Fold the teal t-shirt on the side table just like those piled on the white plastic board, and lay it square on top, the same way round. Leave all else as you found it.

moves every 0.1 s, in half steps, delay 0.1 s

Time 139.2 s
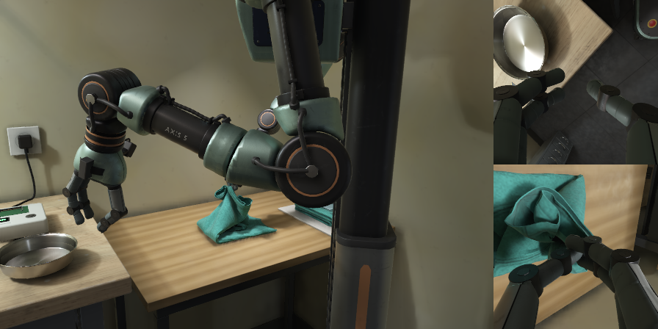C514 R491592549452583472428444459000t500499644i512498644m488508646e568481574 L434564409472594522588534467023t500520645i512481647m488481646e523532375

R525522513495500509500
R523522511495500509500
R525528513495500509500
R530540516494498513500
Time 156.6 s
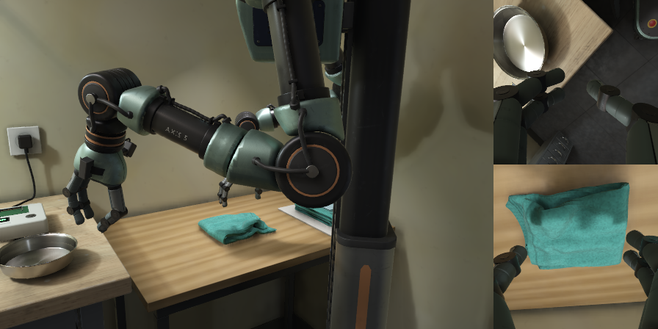C514 R496598539493599512412500452105t500438646i512560647m488560647e575515532 L434564409472594522588534467023t500520645i512481647m488481646e523532376

hold
R513506506498500496500
R527512511499502492500
R540518519497504490500
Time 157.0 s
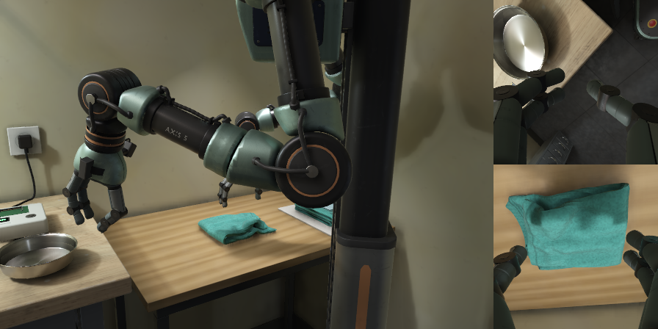C514 R497599539494599512412500452105t500438646i512560647m488560647e575515532 L434564409472594522588534467023t500520645i512481647m488481646e523532376

R546520519497504488500
R552522522498504486500
R552524522498504486500
R550524524498504486500
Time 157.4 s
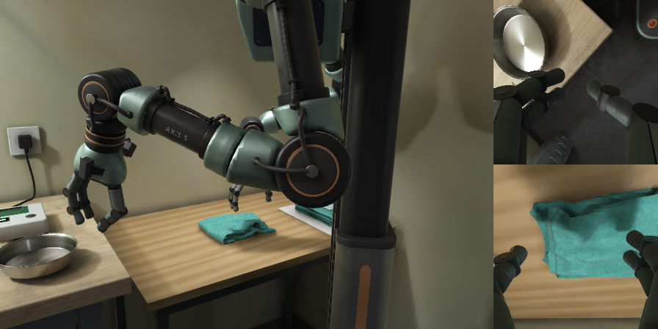C514 R506603543503599510411507455105t500438646i512560647m488560647e576512537 L434564409472594522588534467023t500520645i512481647m488481646e523532376

R548522522496504485500
R542518517497504488500
R537518514497504490500
R525522509499502494500
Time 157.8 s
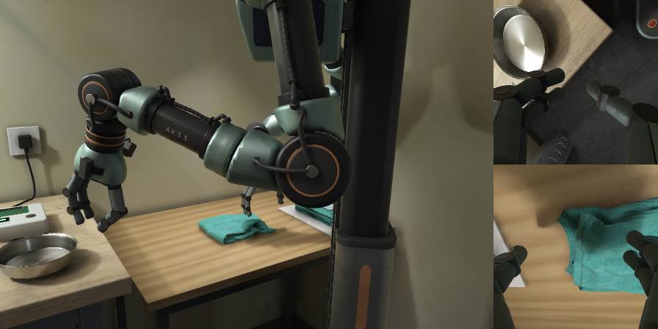C514 R516608548513599508411515457105t500438646i512560647m488560647e576509542 L434564409472594522588534467023t500520645i512481647m488481646e523532376

R516526504
R512526501
R512524501
R514522502
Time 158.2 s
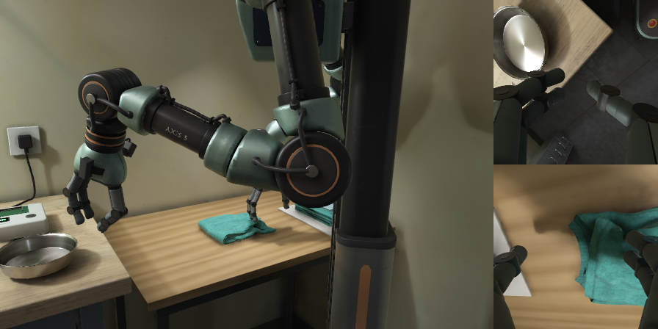C514 R520613549516598507411517457105t500438646i512560647m488560647e576510541 L434564409472594522588534467023t500520645i512481647m488481646e523532376

R514520500
R516518500
R516518500
R516516500
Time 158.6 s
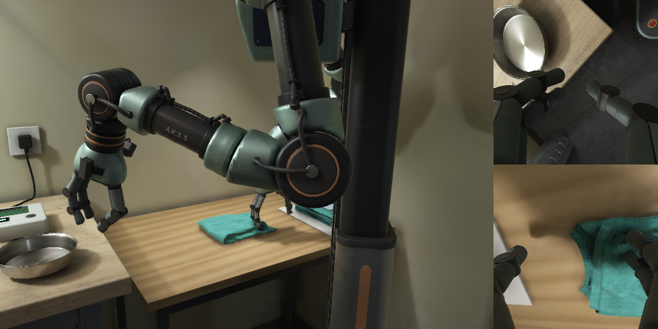C514 R523618549516599507411517457105t500438646i512560647m488560647e576511539 L434564409472594522588534467023t500520645i512481647m488481646e523532376

R514512500
R512508499
R508504501
R504502500
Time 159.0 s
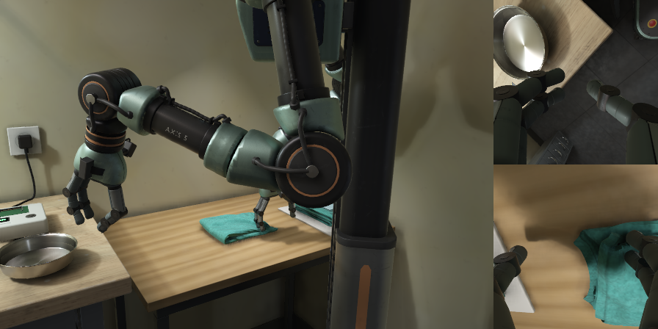C514 R526620550516599507411517457105t500438646i512560647m488561647e577511538 L434564409472594522588534467023t500520645i512481647m488481646e523532376

R502498500m500499500
R502488498
R500472498
R490448497
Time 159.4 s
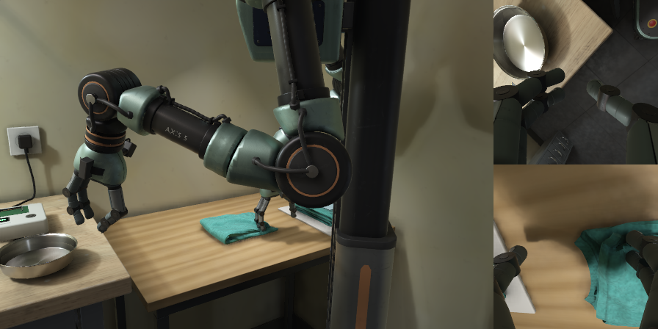C514 R526619550516599507411517457106t500438646i512560647m488562647e578509539 L434564409472594522588534467023t500520645i512481647m488481646e523532376

R478434496
R465444492502498502500
R453468487504496502500
R440478479506494505500
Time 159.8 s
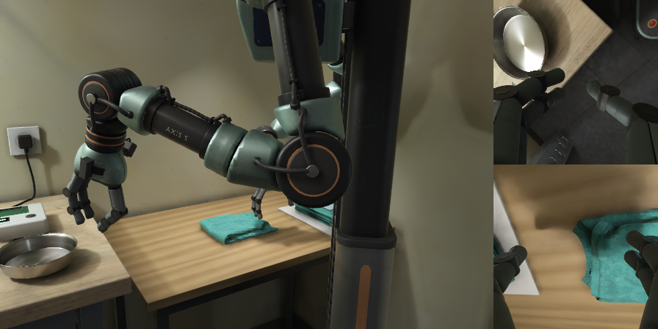C514 R522609549515599508411517457105t500438646i512560647m488561647e578506544 L434564409472594522588534467023t500520645i512481647m488481646e523532376

R430476476507494505500
R425474473507494507500
R421472473507494507500
R423474473507492507500
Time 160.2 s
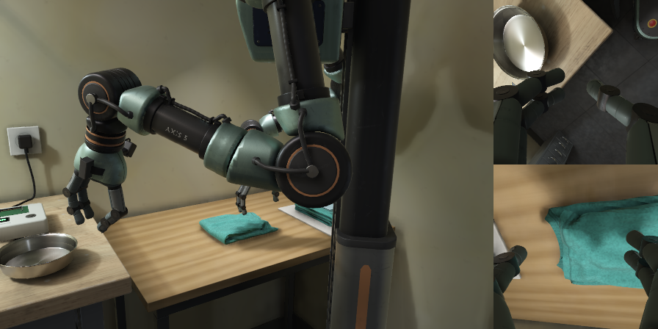C514 R507604544510599513413515454105t500438646i512560647m488561647e573517532 L434564409472594522588534467023t500520645i512481647m488481646e523532376

R426476476507492507500
R436478479506494505500
R448482482506496505500
R469488488
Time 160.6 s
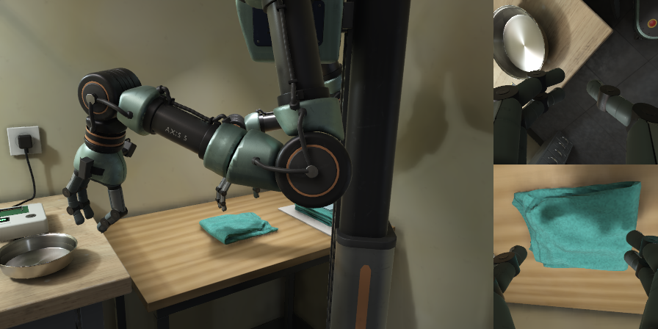C514 R494599539506598518414514451105t500438646i512560647m488561647e567523523 L434564409472594522588534467023t500520645i512481647m488481646e523532376

hold
hold
hold
hold
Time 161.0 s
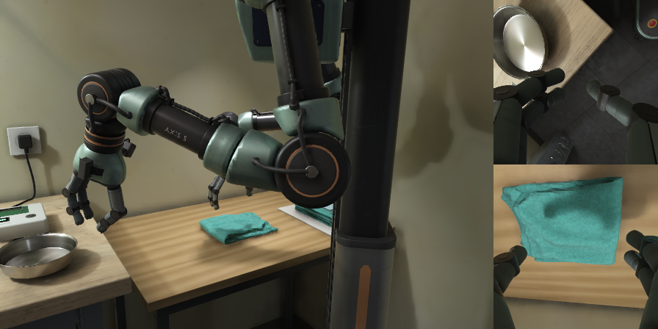C514 R489598538505598519414514450105t500438646i512560647m488561647e564525519 L433564409472594522588534467023t500520645i512481647m488481646e523532376

hold
R502500500
hold
hold
hold
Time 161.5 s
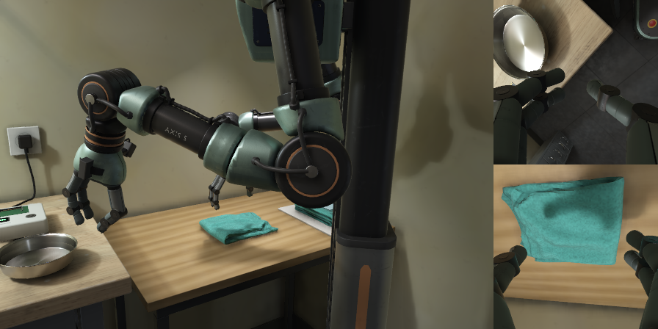C514 R490598538505598519414514450105t500438646i512560647m488561647e565525520 L433564409472594522588534467023t500520645i512481647m488481646e523532376

R496500500500500498500t500508500i500493500m500492500
R490502497500500496500t500512500i500489500m500488500
R484506496501500494500i500489500m500488500
R482506496501500492500t500507500i500489500m500488500
R480506496503500490500t500504500i500489500m500488500
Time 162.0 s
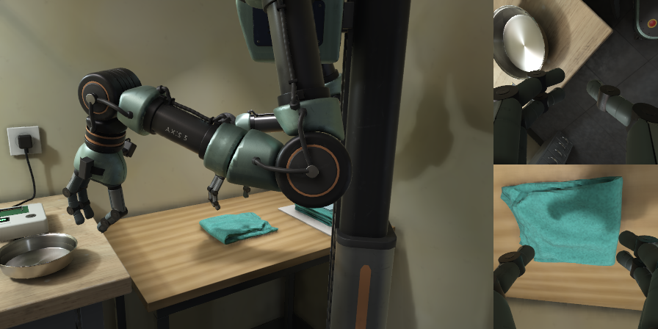C514 R488599538508598519415517450084t500449646i512550647m488549647e560528517 L434564409472594522588534467023t500520645i512481647m488481646e523532376

R480508496503502490500t500504500i500489500m500488500
R478510496501502490500t500506500i500489500m500488500
R478510496501500490500t500508500i500488500m500488500
R478510496503500490500t500509500i500488500m500488500
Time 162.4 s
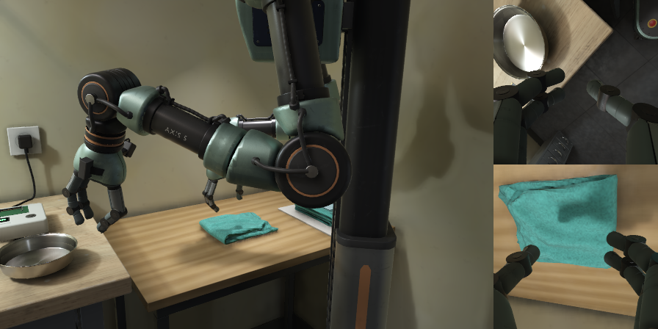C514 R483601537515597521416523451064t500455646i512537647m488535647e551532513 L433564409472594522588534467023t500520645i512481647m488481646e523532376

R478512496503502488500t500511500i500494500m500495500
R478514496501502488500t500512500i500494500m500495500
R480514496501500488500t500512500
R482516498503500490500t500506498i500492498m500492498
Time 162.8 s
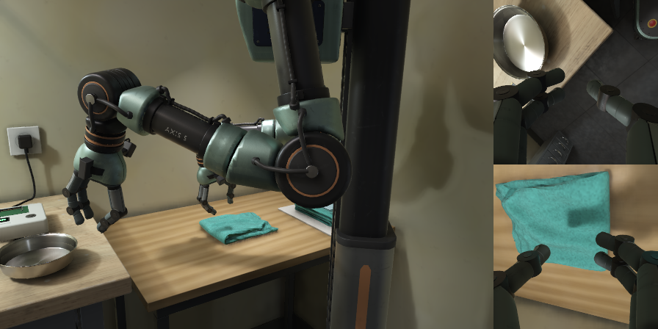C514 R479604536523595522418531452042t500468646i512527647m488527647e541534510 L433564409472594522588534467023t500520645i512481647m488481646e523532376

R482516498503502490500t500503500i500498500m500499500
R484518500501502488500t500502500
R488520501501500488500
R490522501503500490500i500501500
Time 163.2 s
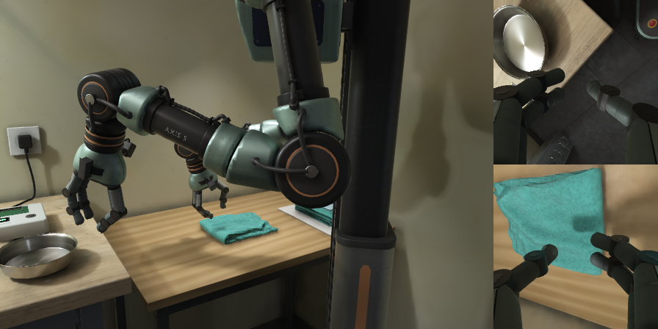C514 R475608536531592524420539453034t500473645i512524647m488524646e532535509 L433564409472594522588534467023t500520645i512481647m488481646e523532376

R490520501503500492500
R492520501501500492500
R492520501501500490500
R496518504501500492500
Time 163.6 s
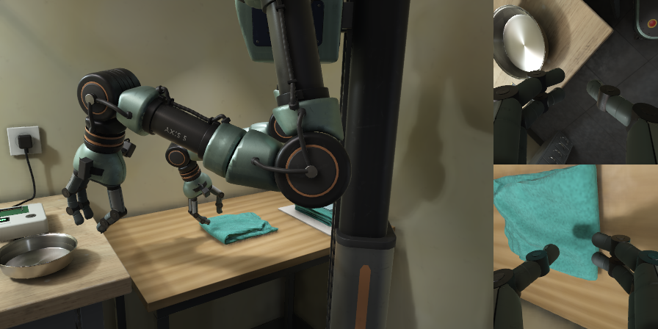C514 R473612536537589525423545454034t500474645i512525647m488525647e525536509 L433564409472594522588534467023t500520645i512481647m488481646e523532376

R496516504501500492500
R498514504503500494500
R498512500502500496500
R500506500500500498500
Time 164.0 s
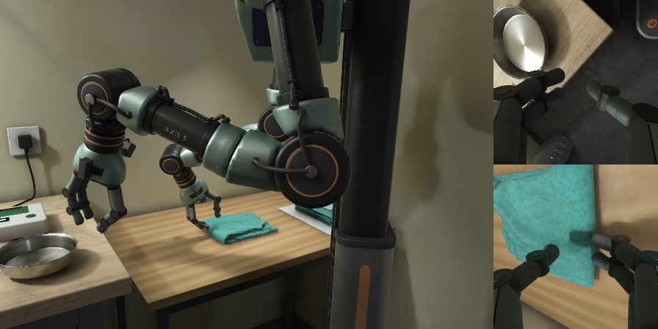C514 R472616537542587526426549455034t500474645i512525647m488525647e520535509 L433564409472594522588534467023t500520645i512481647m488481646e523532376

hold
hold
hold
R502504500
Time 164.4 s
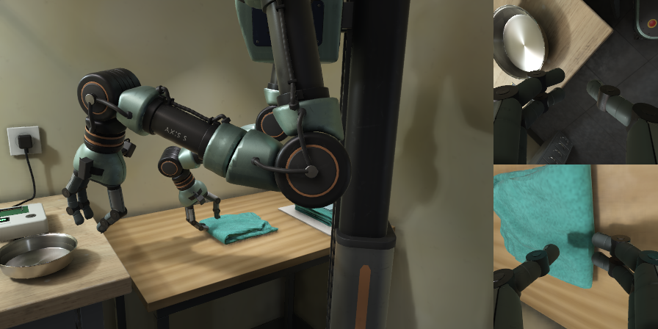C514 R472616537542587526426550455034t500474645i512525647m488525647e520535509 L433564409472594522588534467023t500520645i512481647m488481646e523532376

R504510500
R506514501
R508516501
R508516501
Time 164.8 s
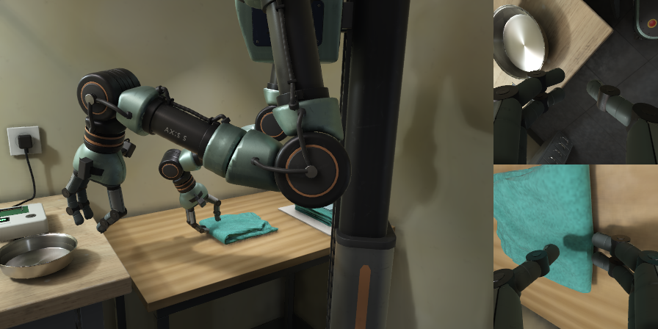C514 R472619537542587526426550455034t500474645i512525647m488525647e519535509 L433564409472594522588534467023t500520645i512481647m488481646e523532376

R506516501
R506514501
R506512501
hold
